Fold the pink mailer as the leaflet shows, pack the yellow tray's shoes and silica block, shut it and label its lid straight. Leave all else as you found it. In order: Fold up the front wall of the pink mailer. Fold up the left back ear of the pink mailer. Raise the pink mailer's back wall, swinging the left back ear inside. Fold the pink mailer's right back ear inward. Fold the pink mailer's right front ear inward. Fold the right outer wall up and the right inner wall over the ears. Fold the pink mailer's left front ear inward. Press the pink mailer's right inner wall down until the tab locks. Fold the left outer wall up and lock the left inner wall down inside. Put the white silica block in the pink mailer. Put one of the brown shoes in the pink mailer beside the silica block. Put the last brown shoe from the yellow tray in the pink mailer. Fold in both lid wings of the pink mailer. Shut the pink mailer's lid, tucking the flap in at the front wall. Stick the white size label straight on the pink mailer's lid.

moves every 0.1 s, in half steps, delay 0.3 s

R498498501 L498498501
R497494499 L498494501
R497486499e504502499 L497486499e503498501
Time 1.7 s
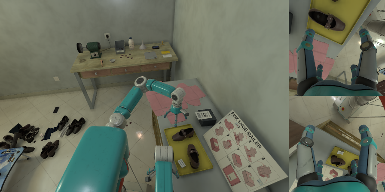C542 R506696315500600500514500599126t500427623i572500623m500572623r428500623e492653245 L537704412500600500486500401126t500573623i573500623m500427623r427500623e482663458

R497476499e507498503 L497474499e504492502
R498466501e505488504 L497466499e503482501
R498458501e502480503 L498458501e503476501
R498448501e502474503 L498450501e504470499
R497444499e501468504 L497444499e503466498
R497454499e499470503 L497454499e502468499
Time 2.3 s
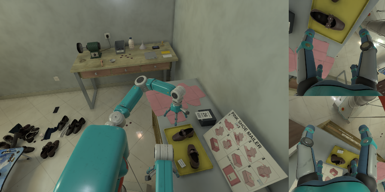C542 R506690315500600500514500599126t500427623i572500623m500572623r428500623e493651246 L537699412500600500486500401126t500573623i573500623m500427623r427500623e482659458

R498464501e501472502 L500462500e502470499
R498460501e501470502 L500460500e502468499
R498456501e501468502 L498456501e500466500
R497456499e500466500 L497456499e500466500
R497460499e500466500 L497458499e500466500
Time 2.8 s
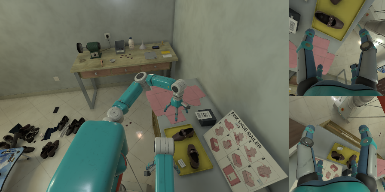C542 R506678315500600500514500599126t500427623i572500623m500572623r428500623e493643247 L537687412500600500486500401126t500573623i573500623m500427623r427500623e483650457

R500458500e501466502 L497458499e500466500
R500454500e501466502 L498456501e502464499
R498452501e499464503 L500452500e502462499
R497458499e501466502 L498456501e502466499
R497458499e501466502 L498456501e500464500
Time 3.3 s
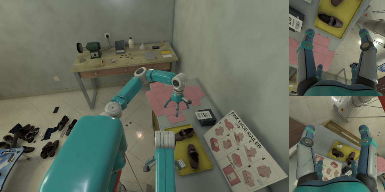C542 R506667315500600500514500599126t500427623i572500623m500572623r428500623e493633248 L537675412500600500486500401126t500573623i573500623m500427623r427500623e483641457

R498458501e501466502 L497460499e500464500
R498460501e501468502 L497460499e502466499
R497460499e501468502 L497460499e502468499
R497460499e501470502 L500460500e502468499
R498462501e501472502 L500462500e502470499
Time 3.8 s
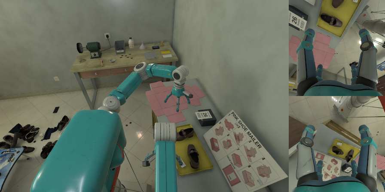C542 R506656315500600500514500599126t500427623i572500623m500572623r428500623e493624248 L537664412500600500486500401126t500573623i573500623m500427623r427500623e484631457

R500464500e501472502 L497464499e503472501
R498462501e503472501 L497460499e503470501
R497458499e503470501 L498458501e503466501
R497462499e503470501 L498462501e501466502
R498474501e503480501 L497474499e501476502
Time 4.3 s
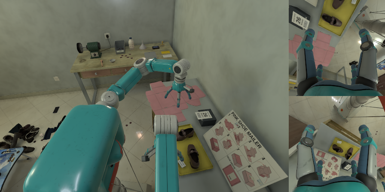C542 R507646315500600500514500599126t500427623i572500623m500572623r428500623e494616249 L537655412500600500486500401126t500573623i573500623m500427623r427500623e485623457

R498484501e503492501 L497484499e503490501
Re502502503
hold
hold
hold
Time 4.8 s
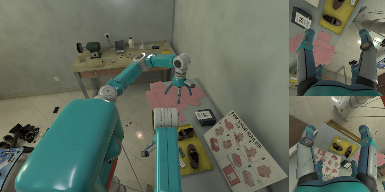C542 R506639315500600500514500599126t500427623i572500623m500572623r428500623e495612249 L537648412500600500486500401126t500573623i573500623m500427623r427500623e485618457

hold
B500500501
B498500505
B496500513
B494500522
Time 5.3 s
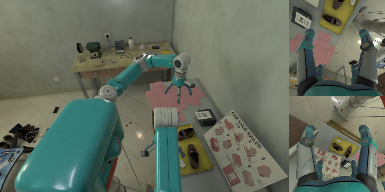C542 R506639315500600500514500599126t500427623i572500623m500572623r428500623e495612249 L537648412500600500486500401126t500573623i573500623m500427623r427500623e485618457

B492501531
B490501538
R498496501 L497496502 B488502545
B486504553
B484505562
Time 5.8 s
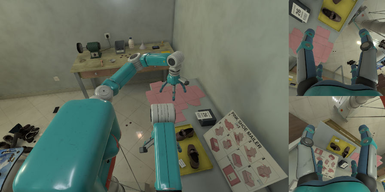C542 R503639321500600500506500600126t500427623i572500623m500572623r428500623e497612255 L526648420500600500494500400126t500573623i573500623m500427623r427500623e471618461

B482506572
R497498502 L497498502 B480507582
B479508591
B478510600
B477511607
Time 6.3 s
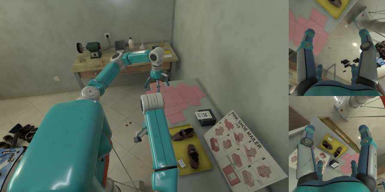C542 R495639334500600500489500599126t500427623i572500623m500572623r428500623e500612268 L500648436500600500511500401126t500573623i573500623m500427623r427500623e438618467

L497496499 B476513608
R500498500500498500500 B476515610
B476517612
L500498500500498500500 B477519613
B478521613
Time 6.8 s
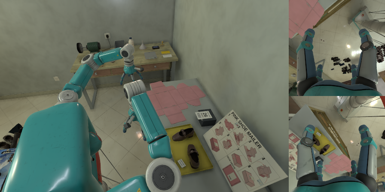C542 R478639353500600500461500592126t500427623i572500623m500572623r428500623e502612290 L455648452500600500539500408126t500573623i573500623m500427623r427500623e387618464

R499496498 B480523611
B481525610
B482526608
B482528605
B483530600
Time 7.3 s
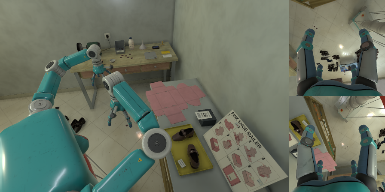C542 R454639369501600500433500574126t500427623i572500623m500572623r428500623e497612315 L400648455500600500567499426126t500573623i573500623m500427623r427500623e336618446

B484532595
B485534590
B486535585
B488537578
B489538571
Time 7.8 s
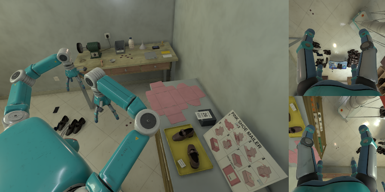C542 R436639375501600500418500558126t500427623i572500623m500572623r428500623e489612334 L364648447501600500582499443126t500573623i573500623m500427623r427500623e300618422

B491540564
L501498502 B493541556
L499498503 B495542541
R501498502500502500500 L504498502500502500500 B496544521
R504498499 B498545511
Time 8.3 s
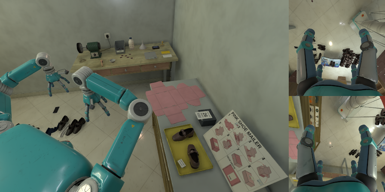C542 R422639379500600500409500542126t500427623i572500623m500572623r428500623e482612349 L338648437500600500591500458126t500573623i573500623m500427623r427500623e280618401

B503545507
B510546497
L502502506 B517547485
B524547488
R507500503 B531546491
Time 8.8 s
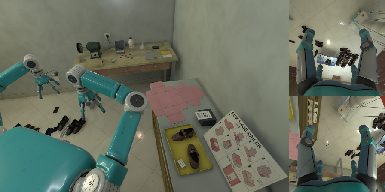C542 R417639384501600501406501535126t500427623i572500623m500572623r428500623e479612359 L328647435501600500594499465126t500573623i573500623m500427623r427500623e274618394

B537546494
B543546496
B549546499
B554546501
B558545503
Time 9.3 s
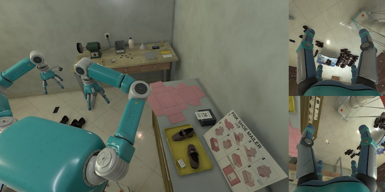C542 R420639403501600500405500531126t500427623i572500623m500572623r428500623e483612381 L330648450500600500595500469126t500573623i573500623m500427623r427500623e277618407

B564545504
L499498498 B566545505
B569545506
L499498498 B571545507
B572545507
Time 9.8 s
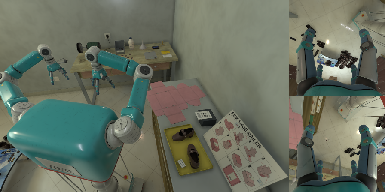C542 R423639438500600500403500523126t500427623i572500623m500572623r428500623e487612421 L328648477500600500598500478126t500573623i573500623m500427623r427500623e279618429

B572545507
B572545507
B570545506
B569545505
B567545504
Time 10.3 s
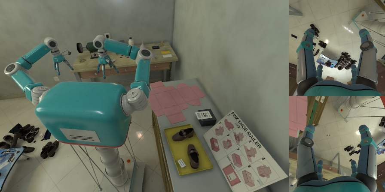C542 R421639484500600500401500511126t500427623i572500623m500572623r428500623e487612469 L323648512500600500599500489126t500573623i573500623m500427623r427500623e280618455

B562545503
B558545501
B554545499
B549545497
B543545495
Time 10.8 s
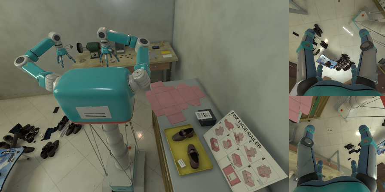C542 R417639517500600500400500503126t500427623i572500623m500572623r428500623e483612513 L316648536500600500600500498126t500573623i573500623m500427623r427500623e278618479

B535545493
B529546490
B522546487
B515546485
B507546482
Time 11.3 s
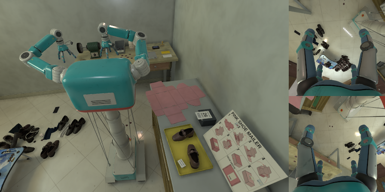C542 R412639541500600500400500496126t500427623i572500623m500572623r428500623e479612540 L311648554500600500600500504126t500573623i573500623m500427623r427500623e276618494

L501496494
B498547475
B497544488
B499544487
B501544473
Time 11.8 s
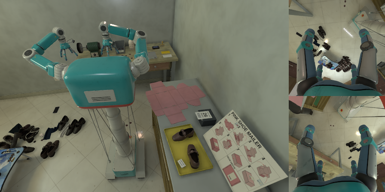C542 R415639545500600500400500501126t500427623i572500623m500572623r428500623e481612543 L315648563500600500600500500126t500573623i573500623m500427623r427500623e277618505

B503543456
L504496499 B503543440
R504498499 L504496499 B503542428
L504498502 B504539426
R500498500 B505537424
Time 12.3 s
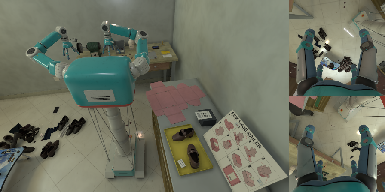C542 R419639548500600500400500507126t500427623i572500623m500572623r428500623e486612541 L320648571501600500600499494126t500573623i573500623m500427623r427500623e279618516

B505535411
R503498501 L503498501500502500500 B505533404
R506498498 B506530406
B508527404
B509524398
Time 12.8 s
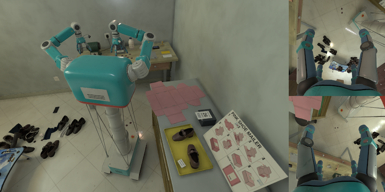C542 R438639548501600500404500529126t500427623i572500623m500572623r428500623e501612526 L347648593501600500596499471126t500573623i573500623m500427623r427500623e294618549

L503500501 B509521391
L507498500 B510518389
B510515396
B511511400
R497498499 B512507401
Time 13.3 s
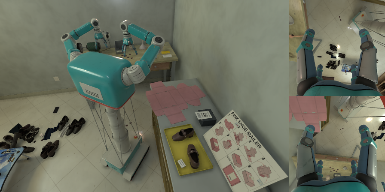C542 R461639542500600500417500556126t500427623i572500623m500572623r428500623e515612503 L388648612500600500583499444126t500573623i573500623m500427623r427500623e324618585

L502498499 B513505404
B513502407
B514499413
B514496421
L500498500 B513494428
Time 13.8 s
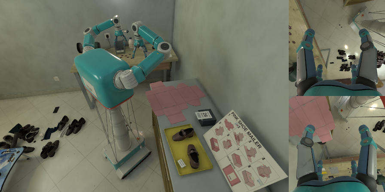C542 R485639527500600500441500581126t500427623i572500623m500572623r428500623e522612474 L440648618500600500558499419126t500573623i573500623m500427623r427500623e367618613

R502498499 B512492435
B512489446
L497498499 B511487456
B509485467
L498498501500498500500 B507484475
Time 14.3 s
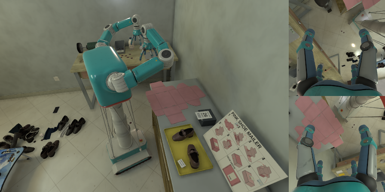C542 R499639513500600500463500593126t500427623i572500623m500572623r428500623e521612450 L478648612500600500537500407126t500573623i573500623m500427623r427500623e411618626

B505482482
L496496501 B503481488
R496496501 L494496499 B500479494
B498479497
L493496500
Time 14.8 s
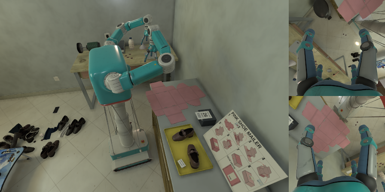C542 R507640505500600500476500597126t500427623i572500623m500572623r428500623e521612440 L499648607500600500525500403126t500573623i573500623m500427623r427500623e434618629

hold
hold
hold
hold
B500500500
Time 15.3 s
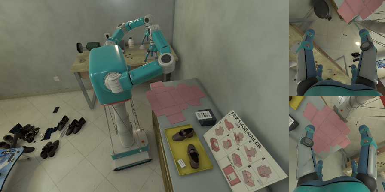C542 R507639505500600500476500597126t500427623i572500623m500572623r428500623e521612440 L499648607500600500525500403126t500573623i573500623m500427623r427500623e434618629

L499498496
L506504491494500499500
L510510479489502498500
R492496496 L512516463485502496500e511506498
L520526451478502496500e511508498
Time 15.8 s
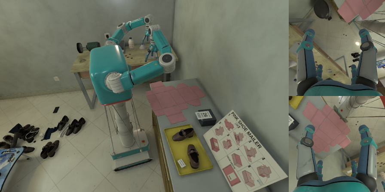C542 R508640506500600500475500597126t500427623i572500623m500572623r428500623e522612440 L500649606500600498525498403126t500573623i573500623m500427623r427500623e434618629

L527532439471500495500e515512497
L530534430466498496500e515516497
L529534416461496495500e515518497
R496496501 L526532406455492497500e515522497
R496496501 L529530399448488498500e517524496
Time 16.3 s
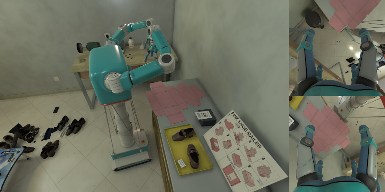C542 R508639505500600500476500597126t500427623i572500623m500572623r428500623e521612439 L506656592504597476524476406126t500573623i573500623m500427623r427500623e438621628

L534528396445484500500e518526495
L537522396443476504500e520530494
L538516398441470508500e522534490
Re500500500 L541514406441466513500e522536490
L546514417442460517500e524536489
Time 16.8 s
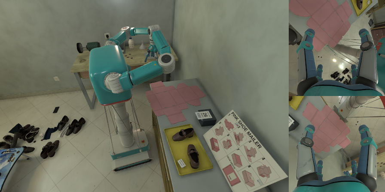C542 R508639505500600500476500597126t500427623i572500623m500572623r428500623e521612440 L515664564510576435535437431126t500573623i573500623m500427623r427500623e443628627

L552516430444454520500e521538488
L553524443447448525500e517542489
L554532459452446529500e516540487
L552548473457444533500e517538486
L551560486462442537500e516538485
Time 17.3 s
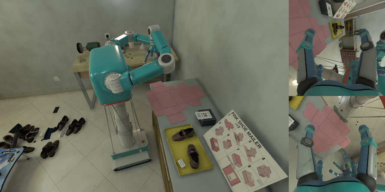C542 R507639505500600500476500597126t500427623i572500623m500572623r428500623e521611440 L529668542531538413564424490126t500573623i573500623m500427623r427500623e449638624

L542574498469442540500e514536486
L533582507476444540500
L520594513482446541500
L511594517488448539500
L498594518492452539500
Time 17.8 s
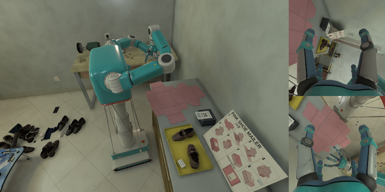C542 R507639505500600500476500597126t500427623i572500623m500572623r428500623e521612440 L543689540566530431574459553126t500573623i573500623m500427623r427500623e453648620

L489592519495458537500
L482586519499464534500e506524487
L476574518503468529500e504524488
L475562517504474524500e503518491
L477550513503480519500
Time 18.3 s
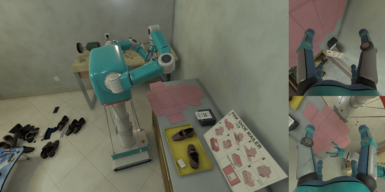C542 R507639505500600500476500597126t500427623i572500623m500572623r428500623e521612440 L542712545575549455558485580126t500573623i573500623m500427623r427500623e456655616

L482534509502486513500
L486520504501492509500
L493508500501496504500
hold
hold
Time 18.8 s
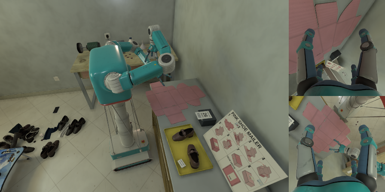C542 R507639505500600500476500597126t500427623i572500623m500572623r428500623e521612440 L537726549572562469546491589126t500573623i573500623m500427623r427500623e456659614

L498496501
hold
hold
L497494499
L496492501
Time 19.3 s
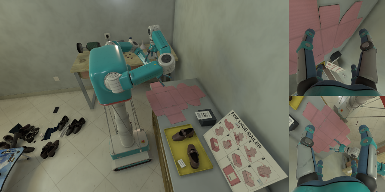C542 R507639505500600500476500597126t500427623i572500623m500572623r428500623e521612440 L536726549572563469545491589126t500573623i573500623m500427623r427500623e456659614

hold
hold
L500498500
Rt500503500i497500500m500497500r503500500 Lt500497500i496500500m500503500r503500500
R501508497501498497500t500512500i489500500m500489500r511500500e501498494 L501498497501500502500t500495500i495500500m500505500r505500500
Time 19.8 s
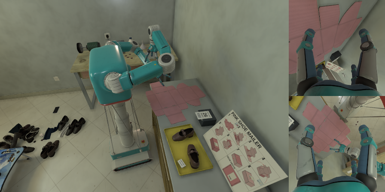C542 R507639505500600500476500597126t500427623i572500623m500572623r428500623e521612440 L536725549572562469545491589126t500573623i573500623m500427623r427500623e456658614

R501520494499494496500i488500500m500488500r512500500e501486483 L501500494502500503500t500495500i495500500m500505500r505500500
R505536489498490494500t500510499i489500499m500489499r511500499e501482476 L502500492505498504500t500496500i496500500m500504500r504500500
R508550487499488491500t500507499i490500499m500490499r510500499e501482473 L503502491506498506500t500496500i496500500m500504500r504500500
R511564483499486488500t500506500i489500500m500489500r511500500e503492472 L505504489507498507500t500497501i496500501m500504501r504500501
R512574482500482486500t500505500i488500500m500488500r512500500e508514476 L509504489507498507500t500486503i477500503m500523503r523500503
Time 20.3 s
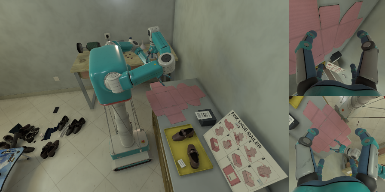C542 R508644504503600499472502596108t500439623i560500624m500560624r440500624e521609437 L537726548571564471545491589121t500567623i567500623m500433623r433500623e458657613

R513580480499480484500t500505500i488500500m500488500r512500500e511532481 L508508487508498509500t500498501i496500501m500504501r504500501
R513582480497480485500t500507500i488500500m500488500r512500500 L509506484509498511500t500486501i477500501m500523501r523500501
R514582481497480485500t500508500i489500500m500489500r511500500 L508508483511498512500t500506497i511500497m500490497r490500497
R514582481499480484500t500509500i495500500m500495500r505500500 L511506483511498512500t500506498
R514580481500482486500t500509500i495500500m500495500r505500500 L510508486511498512500
